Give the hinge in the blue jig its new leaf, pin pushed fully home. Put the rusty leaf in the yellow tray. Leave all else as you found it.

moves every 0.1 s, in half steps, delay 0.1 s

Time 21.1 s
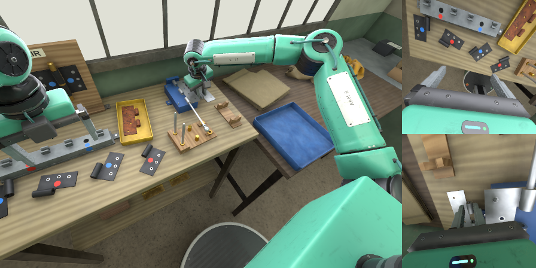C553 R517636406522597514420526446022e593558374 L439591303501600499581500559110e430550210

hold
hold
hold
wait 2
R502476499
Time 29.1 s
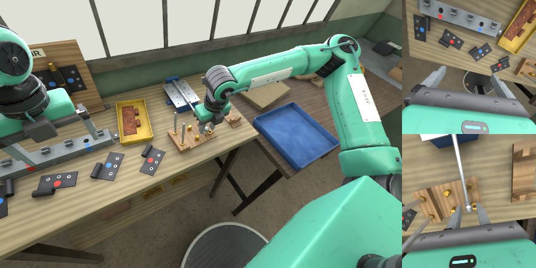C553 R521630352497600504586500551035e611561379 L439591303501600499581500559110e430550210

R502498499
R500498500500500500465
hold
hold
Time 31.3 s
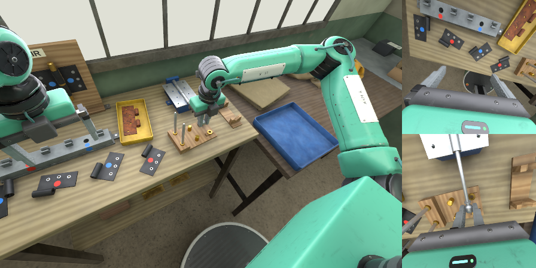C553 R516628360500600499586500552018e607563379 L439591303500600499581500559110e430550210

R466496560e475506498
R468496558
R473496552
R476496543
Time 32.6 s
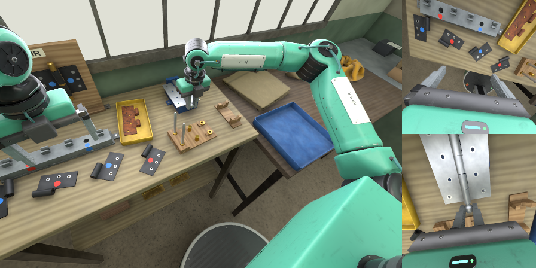C553 R506628378500600499586500551018e600566379 L439591303501600499581500559110e430550210

hold
hold
hold
hold
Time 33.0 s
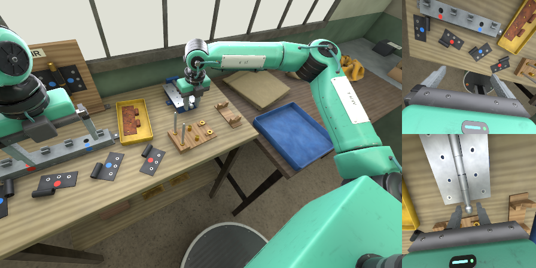C553 R506628378500600499586501551036e600566379 L439591303501600499581500559110e430550210

hold
R502478499
R502456499500500500540
R502430499501500502540
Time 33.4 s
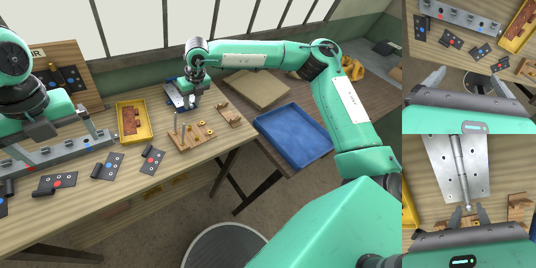C553 R506625378500600500586501551036e600565379 L439591303501600499581500559110e430550210

R503418497500500500540e497464487
R503426497500500500525e494466487
R503448497e494476490
R502474499e493492495
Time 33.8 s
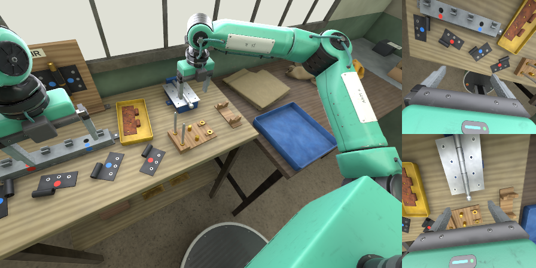C553 R506610378499600500586501551090e601558376 L439591303500600499581500559110e430550210

hold
R503498500
hold
hold
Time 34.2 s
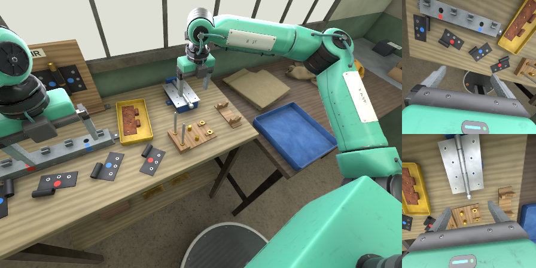C553 R506608378499600500586501551090e600557376 L439591303501600499581500559110e430550210

hold
hold
hold
hold
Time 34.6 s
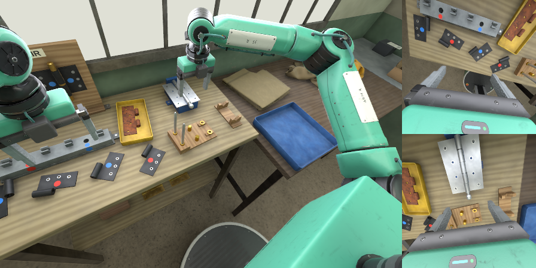C553 R506608378499600500586501551090e600557376 L439591303501600499581500559110e430550210

hold
hold
hold
hold
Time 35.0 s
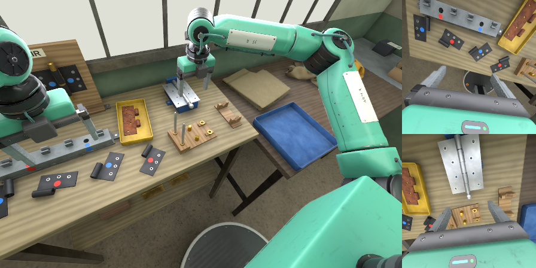C553 R506608378499600500586501551090e600557376 L439591303501600499581500559110e430550210

done
